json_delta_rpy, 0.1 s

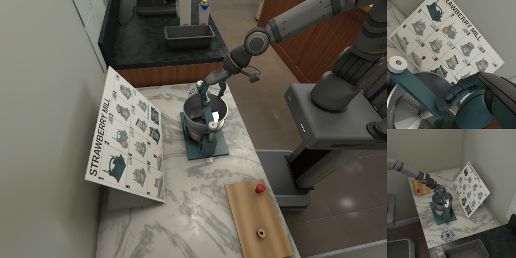R 526 57 215, 0 0 -100, 99 11 0, 33, tips 13 17 104, 20 62 105, 5 62 105. Base. Camera 606 534 666, -2 -60 -80, -100 0 3

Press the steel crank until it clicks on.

{"arm": {"position": {"x": -0.6, "y": 0.0, "z": -2.7}}}
